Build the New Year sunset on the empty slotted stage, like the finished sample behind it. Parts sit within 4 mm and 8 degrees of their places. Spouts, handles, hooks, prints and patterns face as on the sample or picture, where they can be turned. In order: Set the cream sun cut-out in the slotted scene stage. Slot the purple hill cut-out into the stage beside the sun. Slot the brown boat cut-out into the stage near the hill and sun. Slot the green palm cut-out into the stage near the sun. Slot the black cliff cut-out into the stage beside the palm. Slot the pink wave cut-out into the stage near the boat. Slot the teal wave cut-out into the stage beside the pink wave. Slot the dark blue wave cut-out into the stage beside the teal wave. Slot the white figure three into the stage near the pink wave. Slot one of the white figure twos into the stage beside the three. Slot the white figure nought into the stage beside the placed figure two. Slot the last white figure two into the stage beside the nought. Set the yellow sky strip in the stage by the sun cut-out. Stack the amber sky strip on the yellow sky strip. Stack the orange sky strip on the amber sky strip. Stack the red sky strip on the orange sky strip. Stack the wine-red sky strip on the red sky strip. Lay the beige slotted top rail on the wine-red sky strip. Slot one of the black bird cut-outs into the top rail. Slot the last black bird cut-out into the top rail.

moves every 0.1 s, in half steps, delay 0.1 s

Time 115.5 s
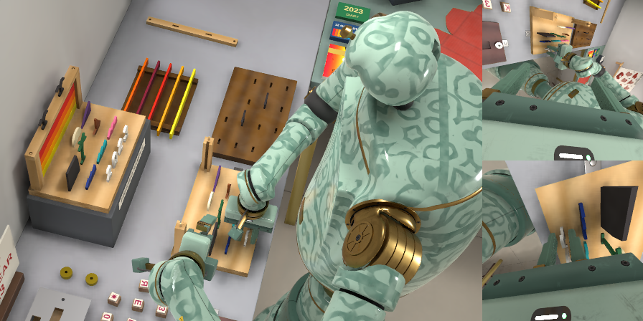C553 R538901499500600500403500522022e579847558 L509833449523567571521425563110e545806355

R501436503 L424496462489522507500
R502422511 L424498462489522507500
R499418532 L423498461487520506500
R499428557 L432498465490518505500
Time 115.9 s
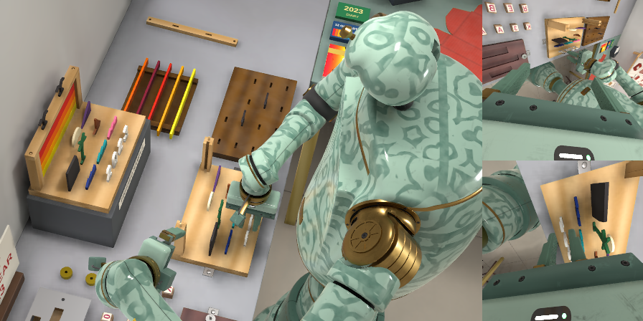C553 R539887501499600500403500522022e577846559 L492833440531573561534431564110e534804362

R500444583e503472569 L449496475492514504500
R501456596e515464582 L469498485495508502500
R503460603e520456586 L489500494495504502500
R502462601e525452583
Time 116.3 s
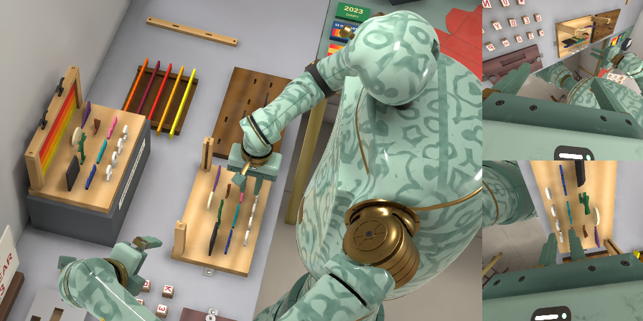C553 R538875519499600500403499522022e578841573 L483832435535576555541435564110e525801369

R501466596e529452574
R501472579e526458558
R500480553e519470537 L500498500
R501488528
